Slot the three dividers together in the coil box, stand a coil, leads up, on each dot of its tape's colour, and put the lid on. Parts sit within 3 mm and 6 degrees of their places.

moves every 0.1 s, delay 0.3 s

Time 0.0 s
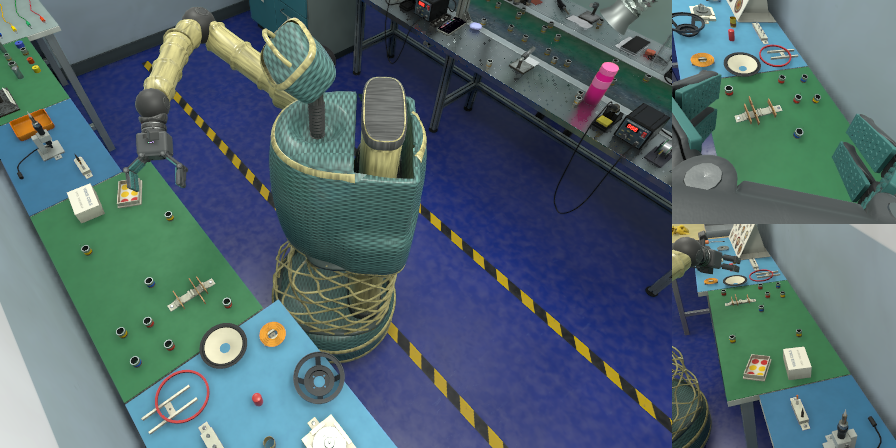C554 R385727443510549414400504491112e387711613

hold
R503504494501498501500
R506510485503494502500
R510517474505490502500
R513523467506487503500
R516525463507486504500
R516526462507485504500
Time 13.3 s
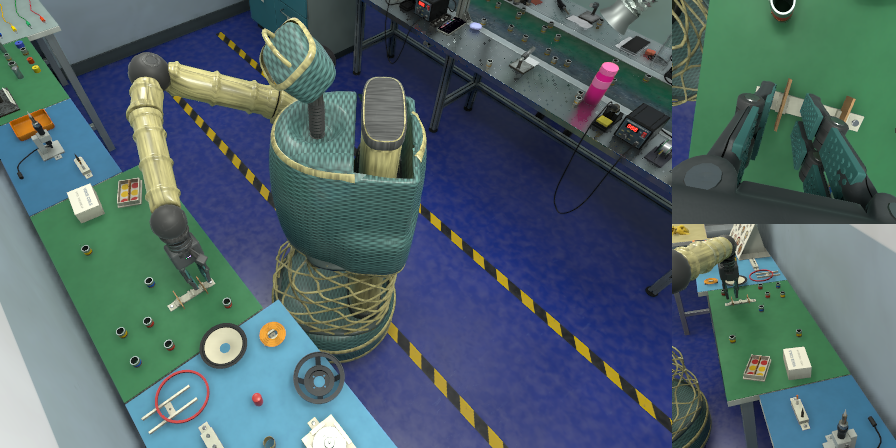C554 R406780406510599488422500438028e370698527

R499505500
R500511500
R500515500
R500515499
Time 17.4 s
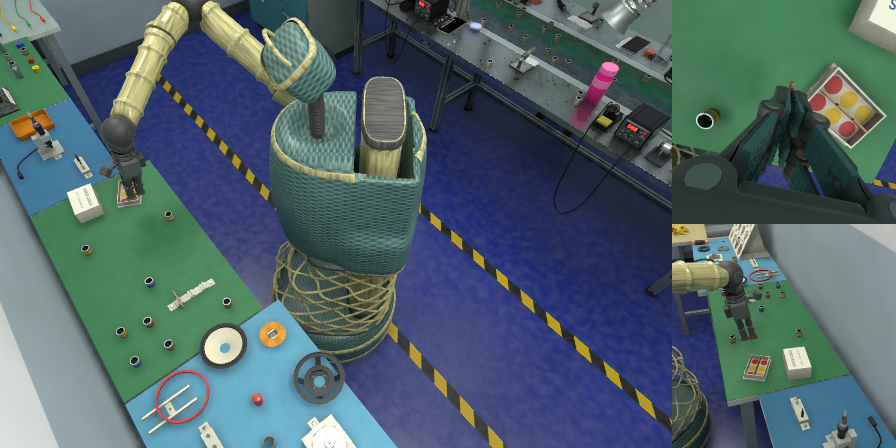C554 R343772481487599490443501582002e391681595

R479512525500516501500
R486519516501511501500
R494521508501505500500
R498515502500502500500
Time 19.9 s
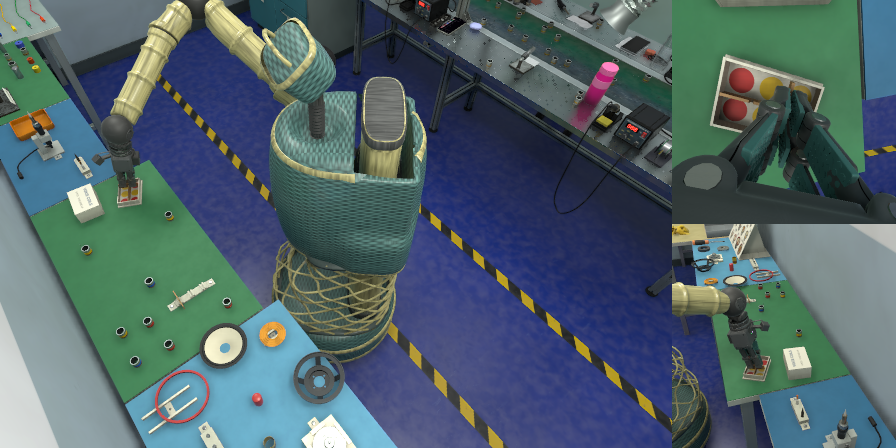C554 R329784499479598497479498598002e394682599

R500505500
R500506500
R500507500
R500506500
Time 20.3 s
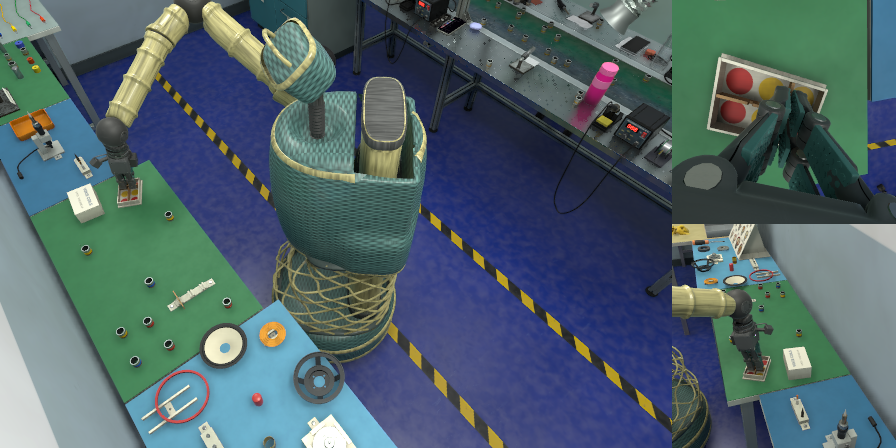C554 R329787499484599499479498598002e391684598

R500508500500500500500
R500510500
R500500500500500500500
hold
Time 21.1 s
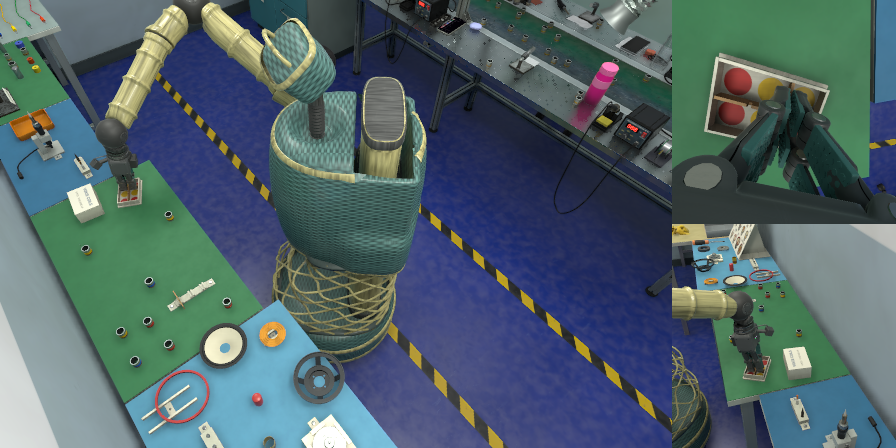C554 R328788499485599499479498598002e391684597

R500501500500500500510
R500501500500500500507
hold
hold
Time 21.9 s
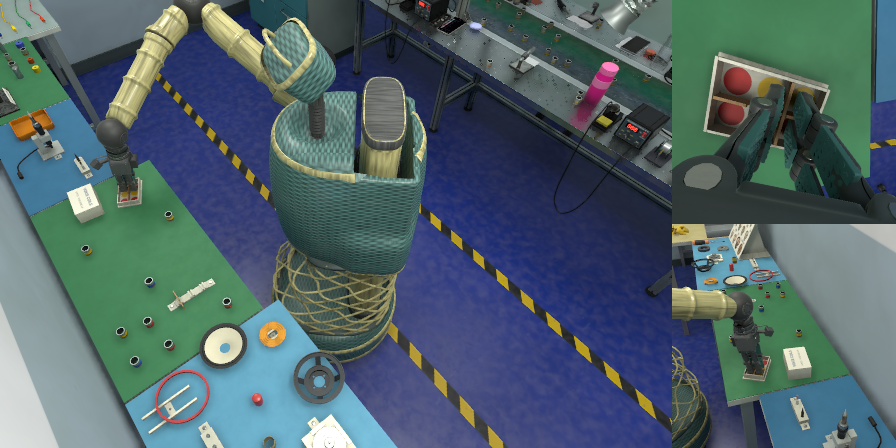C554 R329788499485599499479498598013e391684597

R511469481500489500515
R517479472500485500500
R520490467500482500500
R521498465500481500500
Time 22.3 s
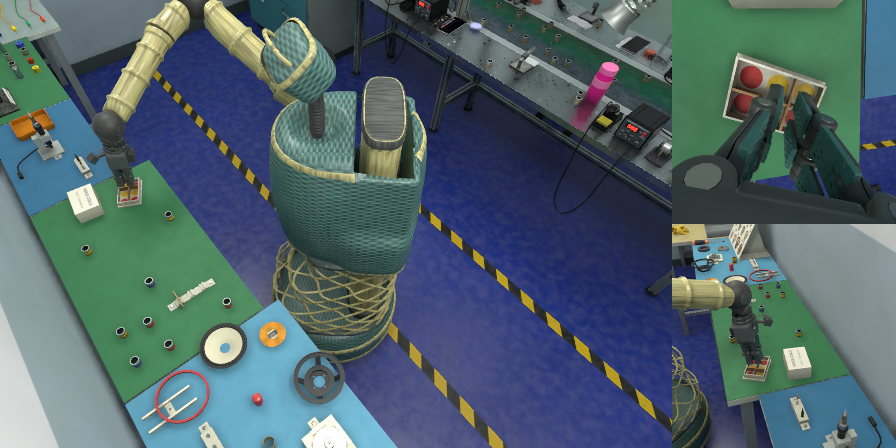C554 R330778496485599498474498597013e393681598

R521500464500480500500
R521500464500480499500
R522500464500480499500
R521500464499481500500
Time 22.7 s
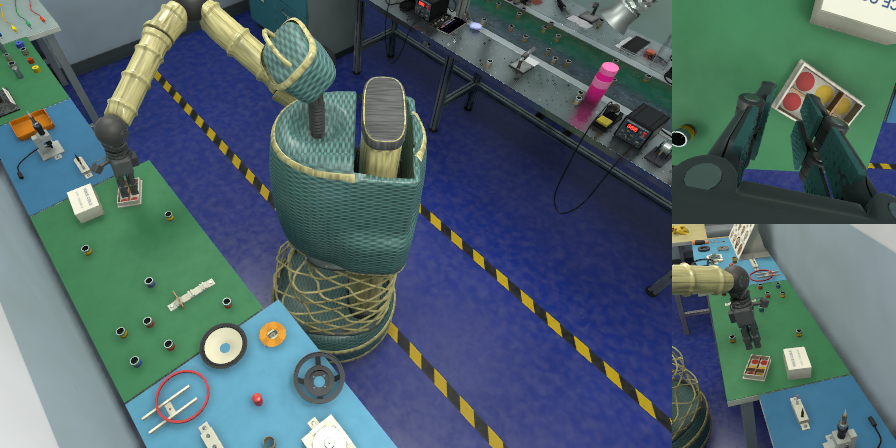C554 R338774482485599494450498586028e391679593

R522500464499481500500
R521500465500480499500
R521500465500480499500
R521500465499481500500
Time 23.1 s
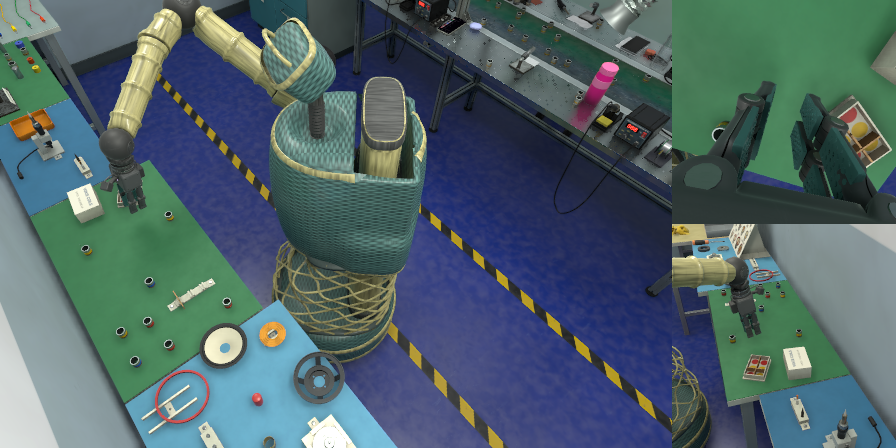C554 R348774467488599490427498568028e387680584

R522500465499481500500
R522500465500480499500
R521500465500480499500
R521500465500481500500
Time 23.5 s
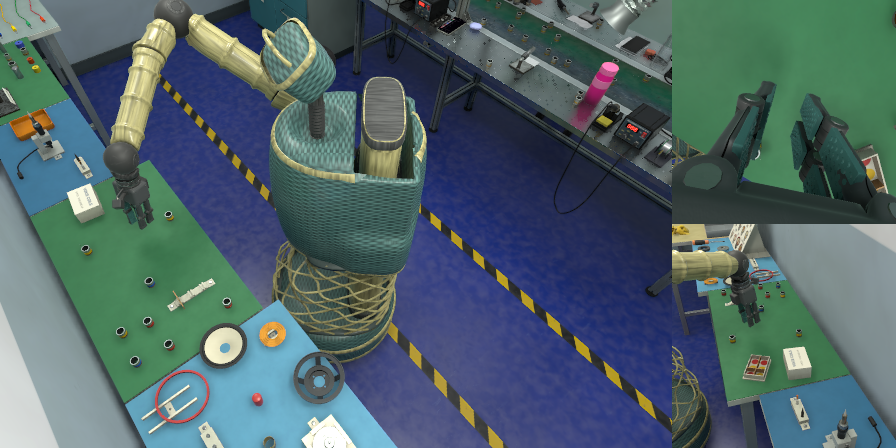C554 R357774452492599487410498544028e382683575

R522500465499481500500
R521500464499480500500
R521500465500480499500
R522500465500481499500
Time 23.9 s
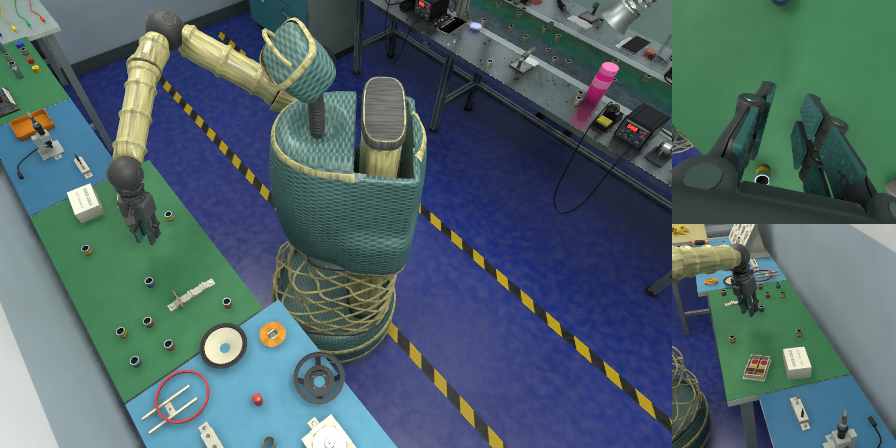C554 R366774436496599486401499516028e377686563

R522500465499481500500
R522500465499480500500
R521500465500481500500
R521500465500481500500
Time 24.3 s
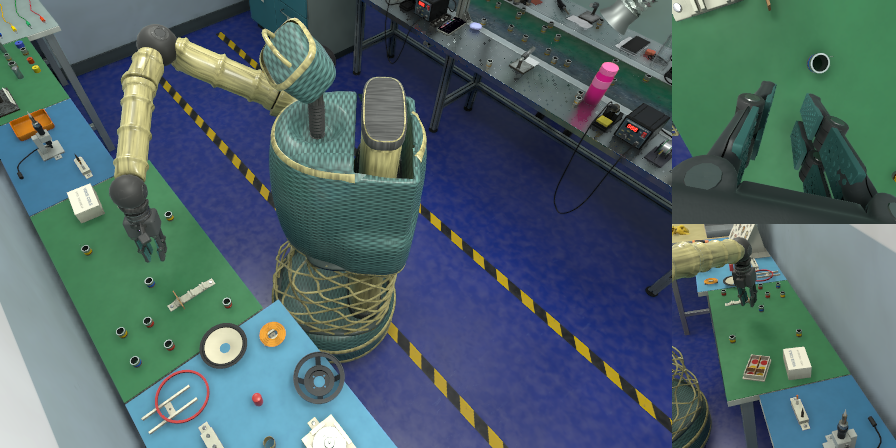C554 R375774421502599485401500486028e373690549

R521501465500481500500
R520503466499481500500
R519507469499482500500
R514514477500487499500
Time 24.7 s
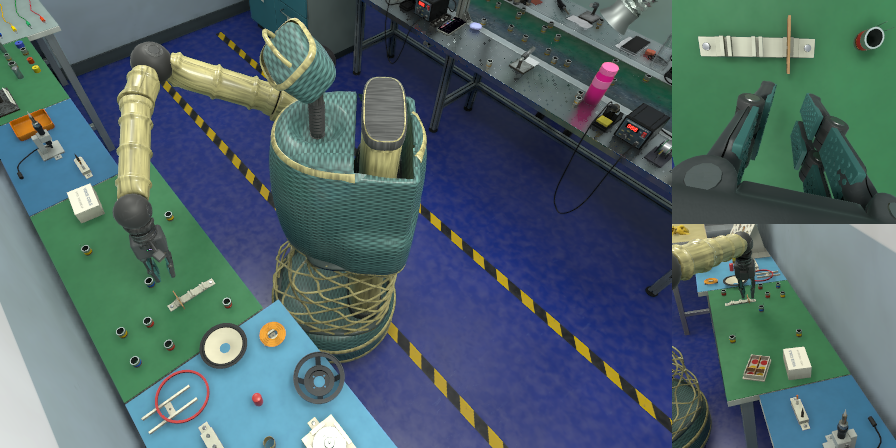C554 R384774406506599486409500459028e371694534

R508520487500493500500
R503516495
R502506499499499500500
hold
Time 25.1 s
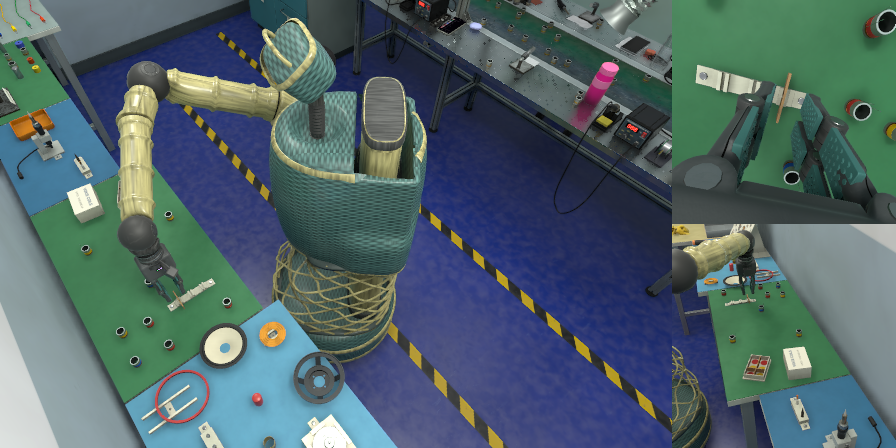C554 R391778394510599488421500439028e369701520

hold
R500506501500500500485
R500512501
R500515500
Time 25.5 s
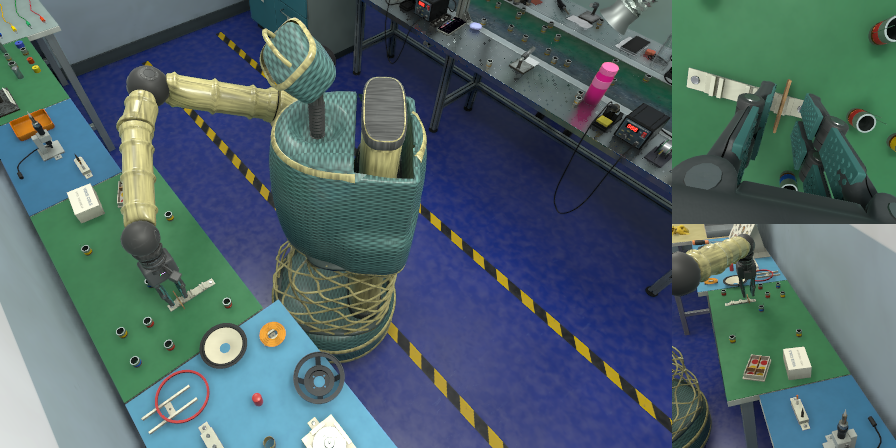C554 R391781394510599487422500438028e369703519

R500513500
R501507500
hold
R500500500
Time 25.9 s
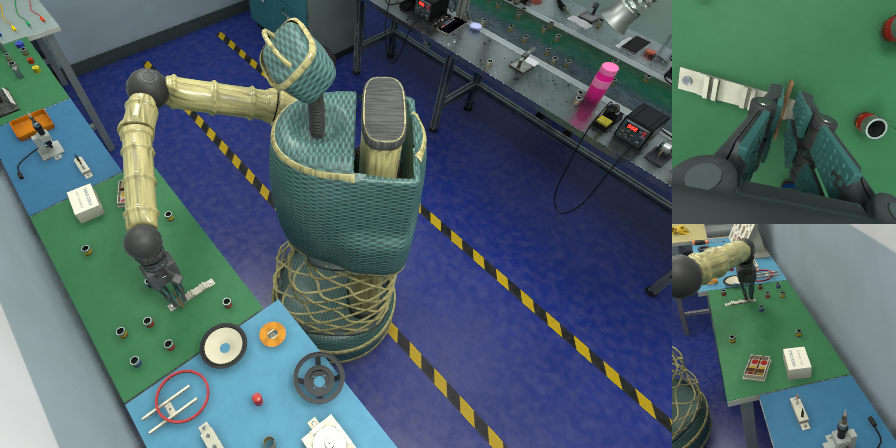C554 R391786394510599488422500438013e368705518

R500500500500501500487
hold
R500500500500500500500
hold
R500498500
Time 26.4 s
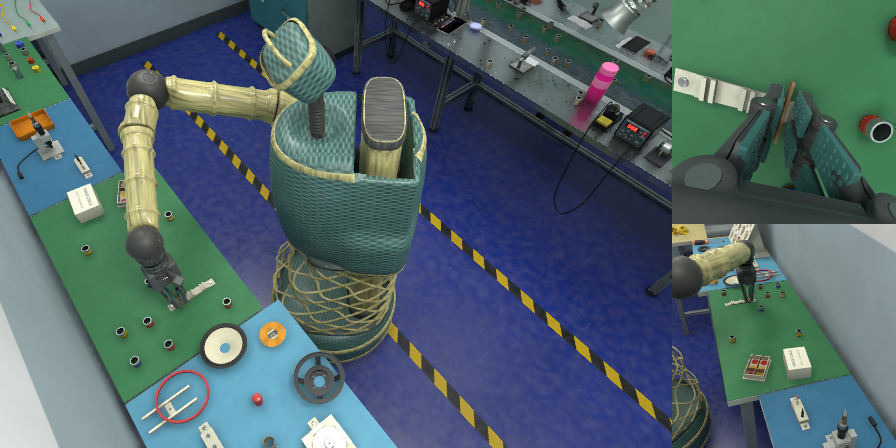C554 R391787394510599487421500438012e368706518

R500487500
R499475502500501500500
R494467510500506500500
R488467519500511500500
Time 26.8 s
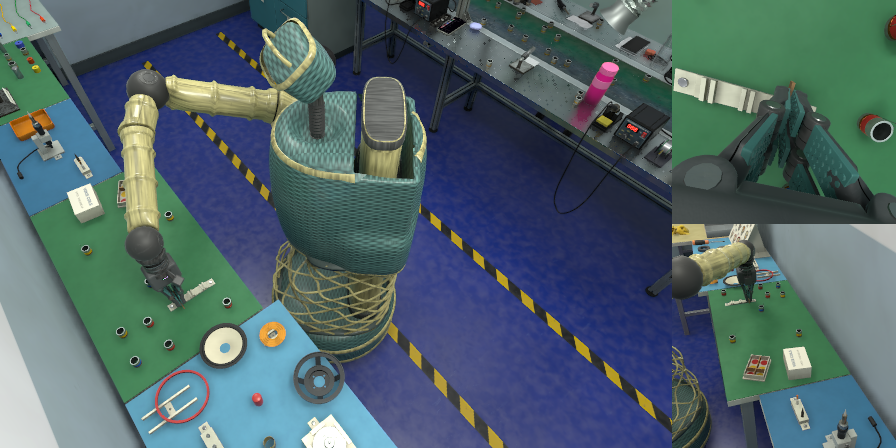C554 R391787394510599487421500438002e368706518

R483477526500516500500
R481489530500518500500
R480497532500519499500
R479499533500520499500
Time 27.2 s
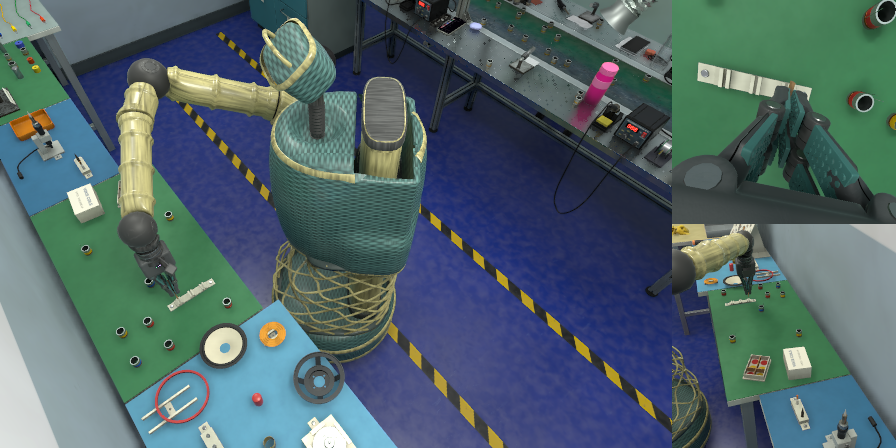C554 R389775398508599486416499445002e370699524

R479500533501520500500
R479500532501519500500
R479500532500519500500
R479500533500520500500
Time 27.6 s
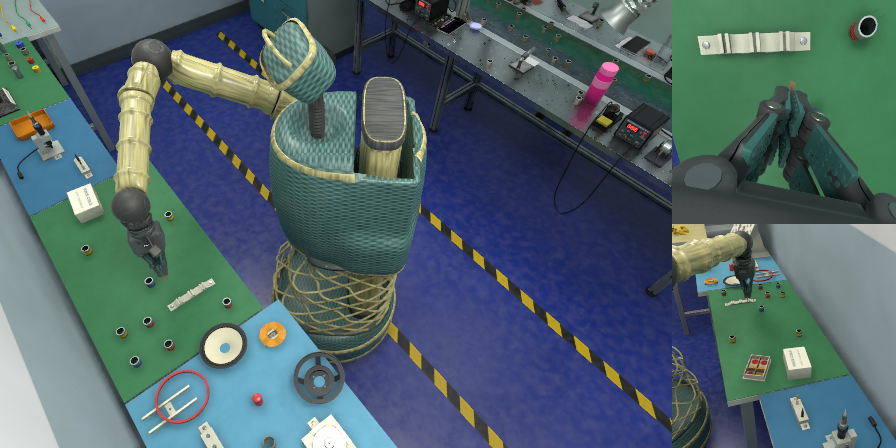C554 R380772412505599484404500471002e371693539

R479500533501520500500
R480500532501519500500
R479500532500519500500
R479499532500520500500
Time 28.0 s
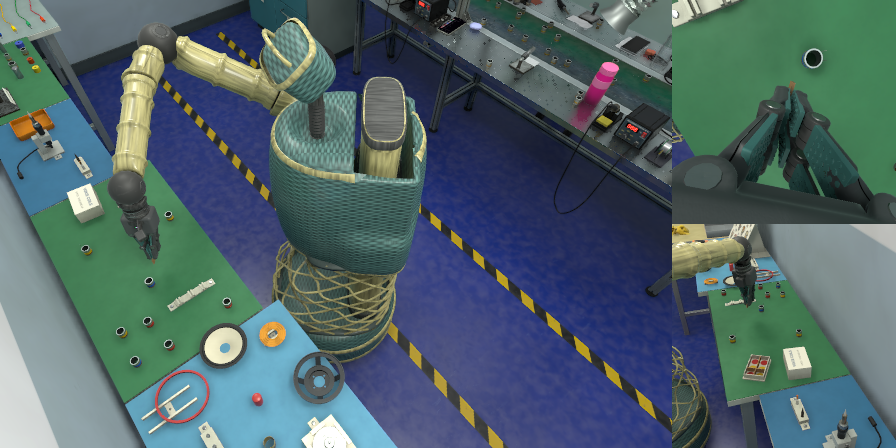C554 R370772427500599484400500504002e375688556

R479499533500520500500
R480500532501520500500
R480500532501520500500
R479500532500519501500
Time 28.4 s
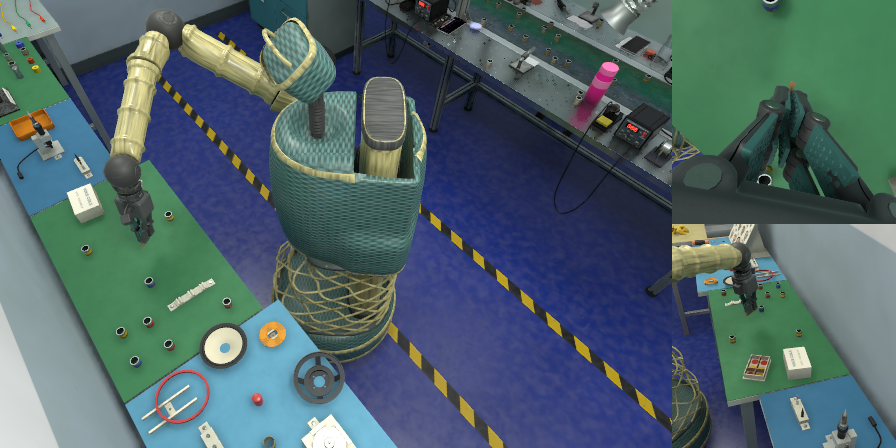C554 R362772440496599484404501529002e378685565

R479499532500519501500
R479500533500520500500
R479500533501520500500
R479500532501519500500
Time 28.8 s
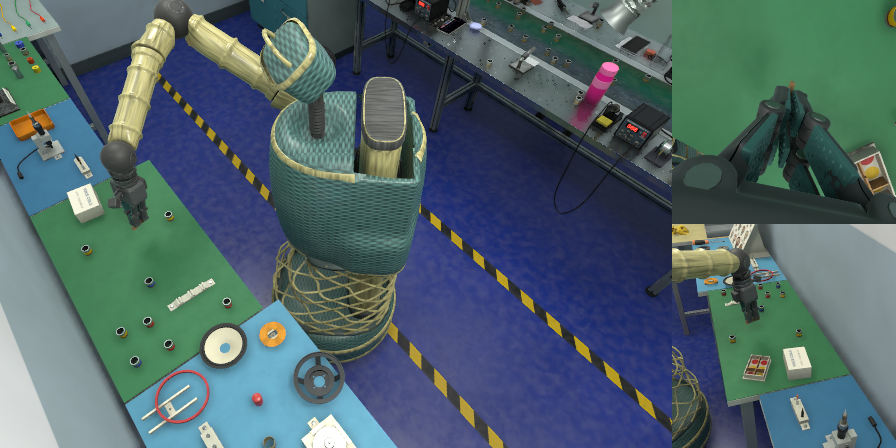C554 R354772454491599486417500555002e382682575

R480499532500519500500
R480499532500520500500
R479499533501520500500
R479501532501519500500
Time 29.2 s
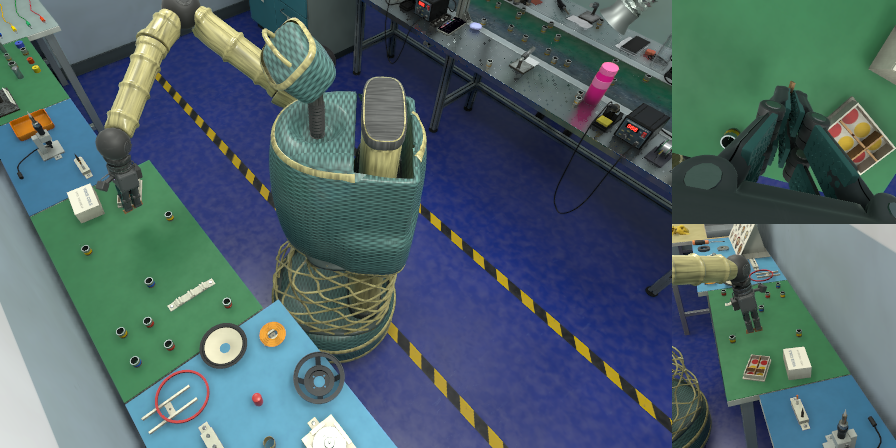C554 R345772468488599490436500577002e387680584

R480506530500519500500
R483512528500517500500
R488518519501511501500
R494521509501506501500
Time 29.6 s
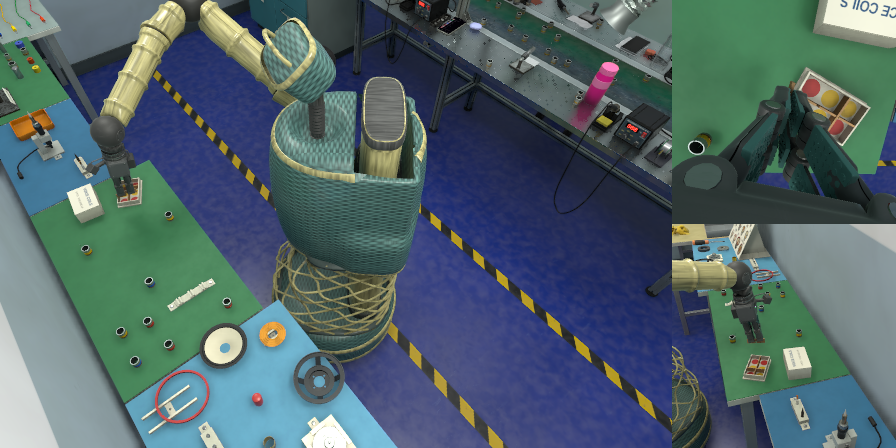C554 R336772482486599494461500592002e391678591

R498517503
R500509501
hold
hold
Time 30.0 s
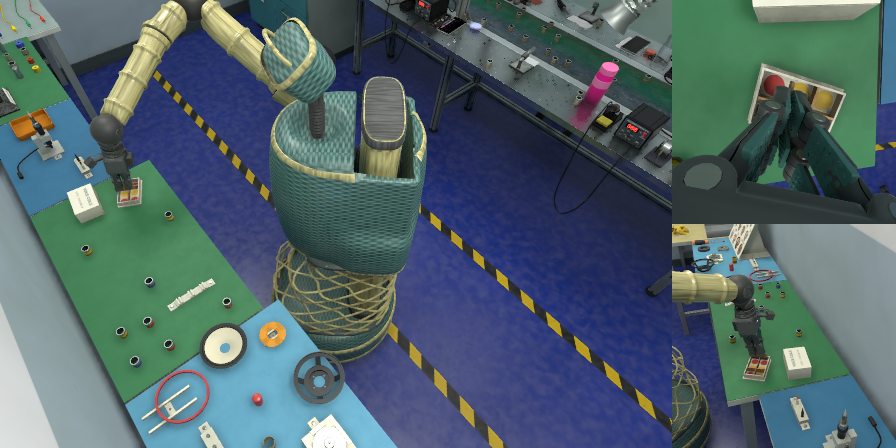C554 R330779491485599497479500598002e391680593

hold
R500500499500500503500
R501501499499500509500
R502502499499500510500
